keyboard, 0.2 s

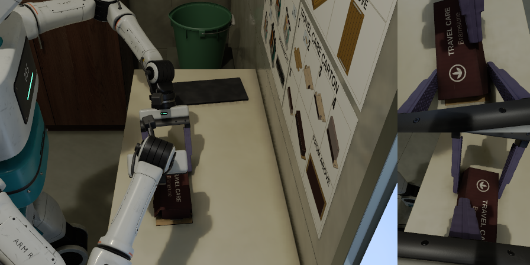R -92 793 764, -7 81 58, 99 0 12, 0. L -68 834 822, 10 83 -54, -99 5 -11, 95. Base. Camera 853, 1 65 76, 100 -1 0

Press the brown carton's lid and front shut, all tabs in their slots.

L> z9
